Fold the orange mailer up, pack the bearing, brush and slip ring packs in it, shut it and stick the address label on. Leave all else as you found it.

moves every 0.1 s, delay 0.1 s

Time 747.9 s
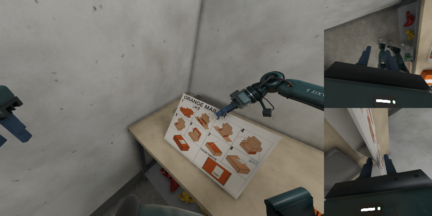C537 R565584349434575506437450440034e627542275 L413558293500600500597500525040e370520232

hold
R506492501
R512482503
R518470505
R522463505500500500516
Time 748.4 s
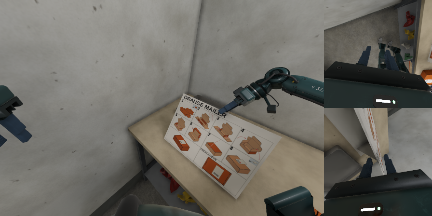C537 R569577350434575506437450440034e627541274 L413558293500600500597500525040e370520232

R523458505
R521458505
R516464505
R511474503
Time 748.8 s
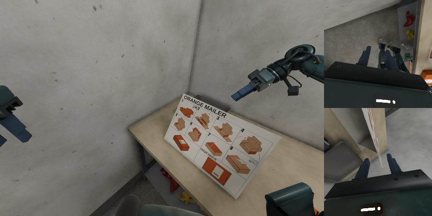C537 R578560352434575506437450440050e626539277 L413558293500600500597500525040e370520232

R506487501
R502495501
hold
hold
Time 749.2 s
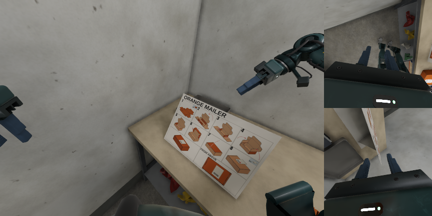C537 R579557352434575506437450440050e626538278 L413558293500600500597500525040e370520232

hold
hold
hold
hold
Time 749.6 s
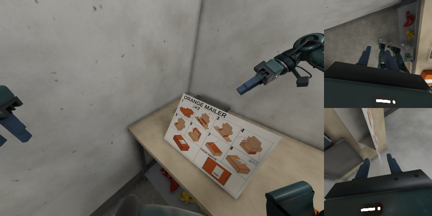C537 R579557352434575506437450440050e626538278 L413558293500600500597500525040e370520232

hold
hold
hold
hold
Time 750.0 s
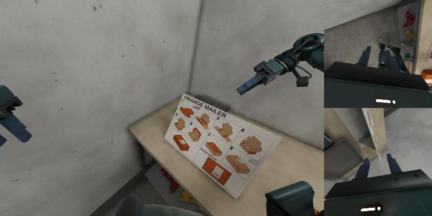C537 R579557352434575506437450440050e626538278 L413558293500600500597500525040e370520232

done
